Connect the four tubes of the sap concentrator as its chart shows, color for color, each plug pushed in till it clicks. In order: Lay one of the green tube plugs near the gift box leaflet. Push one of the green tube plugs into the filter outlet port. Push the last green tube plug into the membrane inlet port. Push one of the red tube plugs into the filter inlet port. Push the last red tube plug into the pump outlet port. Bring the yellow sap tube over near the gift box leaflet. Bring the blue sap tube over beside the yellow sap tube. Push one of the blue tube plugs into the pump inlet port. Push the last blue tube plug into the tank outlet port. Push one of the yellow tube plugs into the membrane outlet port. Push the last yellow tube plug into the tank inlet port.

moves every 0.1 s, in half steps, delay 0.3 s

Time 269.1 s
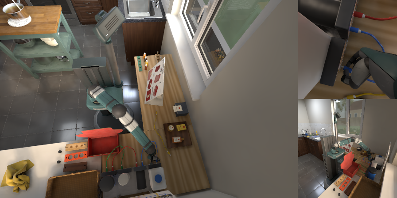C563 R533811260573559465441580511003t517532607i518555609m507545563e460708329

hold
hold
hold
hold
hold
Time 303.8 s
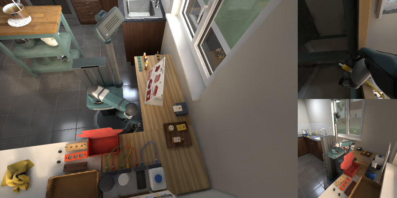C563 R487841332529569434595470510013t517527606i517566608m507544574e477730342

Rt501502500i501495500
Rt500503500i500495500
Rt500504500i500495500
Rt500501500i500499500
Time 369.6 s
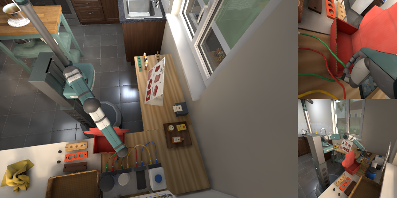C563 R457797283527596493425526561000t517536606i519552608m506544564e423687330

R481480492500504500500
R475490494500504500500
R472496497500504500500
R469500499
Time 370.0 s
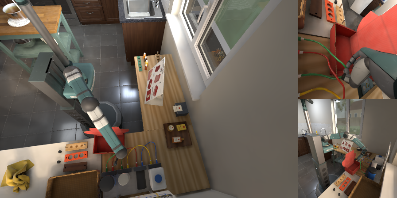C563 R455791280527596492427526563000t517536606i519552608m506545563e421684330

R473500501500502500500
R486500501500502500500
R496500501
hold
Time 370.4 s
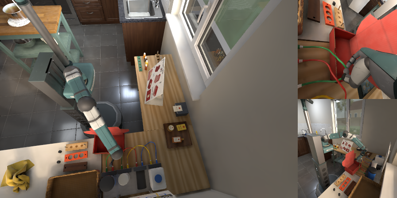C563 R448790280527596492429526565000t517536606i519552608m506545563e418680329

hold
R490504503
R478508504502500499500
R472510507
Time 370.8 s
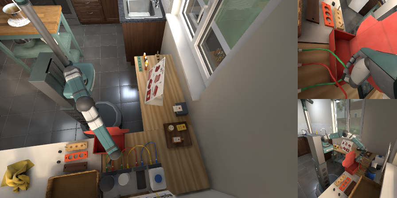C563 R447791280527596492429526566000t517536606i519552608m506545563e417680328

R473512508
R477514510
R482518509500500500500
R487522513
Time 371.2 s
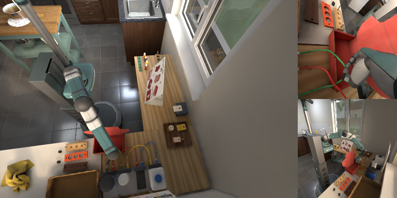C563 R443793281528596492429526566000t517536607i519552608m506545563e415678328

R491524515500498500500
R491522515
R494518512t501506497
R496512508t500503498i500498498m500499503
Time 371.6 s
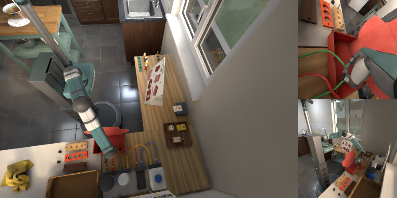C563 R439797283528596493430526566000t517536607i519552608m506545563e414679327

Rt500497500i499507499m500499506
Rt500493500i499512499m500499509
Rt500492501i499512499m500500505
Rt500494500i499508500
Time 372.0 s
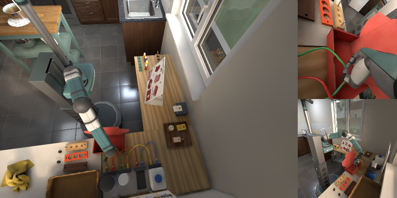C563 R438800285529596493429526566000t517535607i519553608m506544564e414679327

Rt500498500i499503501m500500504
hold
R500496500i500499500
R500484500
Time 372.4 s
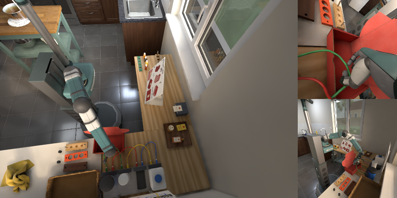C563 R438800285529596493429526566012t518528607i518566607m506544571e414679327

R500470500
R500462500
R500460500t500501499
R500464500
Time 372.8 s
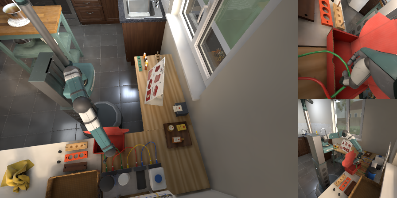C563 R438798285529596493429526566012t518527607i517566608m506543574e414677328

R498472501t499502499
R498482501
Rt498503498
hold
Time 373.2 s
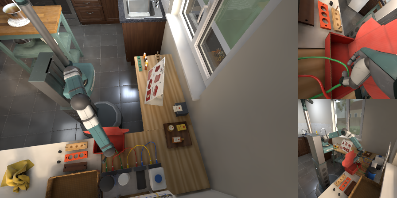C563 R438791285529596493429526566013t518527607i517566608m506543574e413672329

Rt498504497
hold
Rt498504497
Rt497498498i499506500
R497502502t495487502i498515503
R497510500t495485501
R499514498t496488501
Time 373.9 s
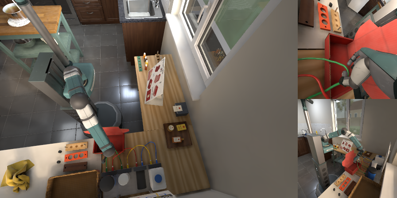C563 R438789285528596493429526566013t518527607i517566608m506543574e413672329

R500516497t497493499
R499516496
R499516496t501501501
R500516497500500500500t503503501
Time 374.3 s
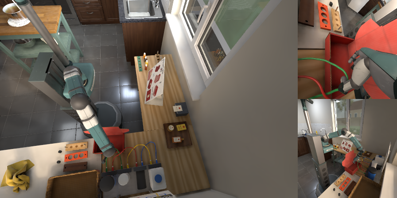C563 R438792284528596493429526566036t513511609i515580611m506543575e413674328

R500514497t503504501
R500508497
hold
hold
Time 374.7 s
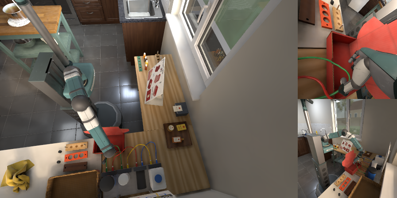C563 R438795284529596493429526566035t514511609i515580611m506543575e414677327

R500498500
R501484502
R501468502
R507460499500498500500
R513460497
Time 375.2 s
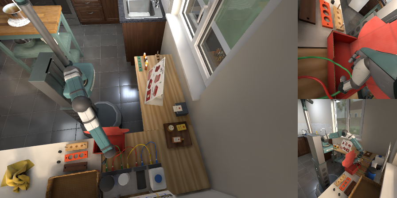C563 R438795283529596493429526566033t515514609i515580611m506543575e413676327

R521464494500496500500
R523466494500496500500
R522472496500496500500
R518478496
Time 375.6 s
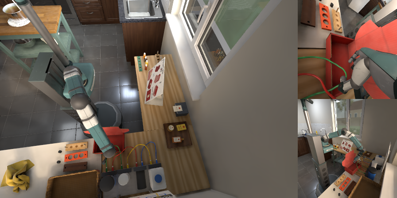C563 R440787283529596493429526565033t515514609i515580611m506543575e414672330

R510486497
hold
hold
hold
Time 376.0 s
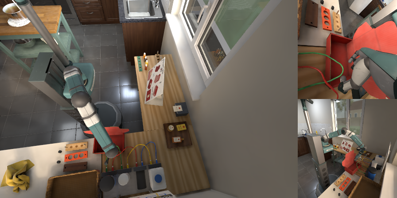C563 R445782282529596494427526563033t515514609i515580611m506543575e415671331

hold
R483486491498494494500t501504497i501495497
R462468481497488487500
R440456478497474480500t501505498
R429454477495460474500t500502499
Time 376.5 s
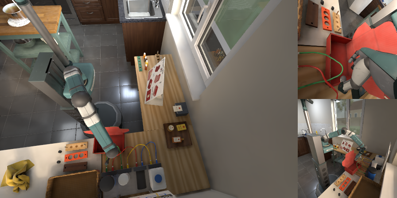C563 R444781282529595494427526563033t515514609i515580611m506543575e414669331

R428464483493446472500t500504499i500497499m500500498
R433478492493434472500t500500499i500499500m500500499
R440488498492428473500t500502499i500497499m500500499
R446494502490426477500t500499500i500501500m500500501
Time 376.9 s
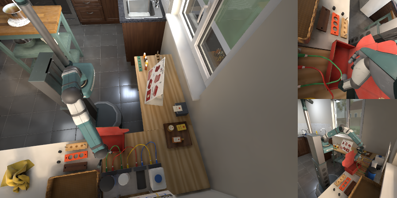C563 R432772277546589500420541544026t516519607i516575608m506543574e402657332

R450496504488426481500i500501500
R451498505488426484500t500499501
R451504505487426487500
R452512507484424490500
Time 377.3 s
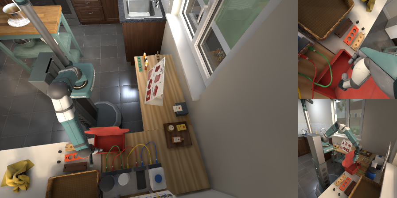C563 R419769277556580522418558496024t516520606i516574607m506543574e392650334

R455520510482424494500
R454532516482424496500
R453556521480426500500
R456576525478430502500
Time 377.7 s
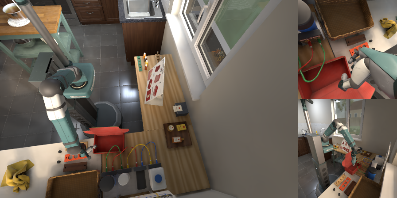C563 R408771279544579542440561448025t516519607i516575607m506544574e386647335

R463580527481442505500
R470576526484454505500
R479566522488468504500
R487558515492482503500
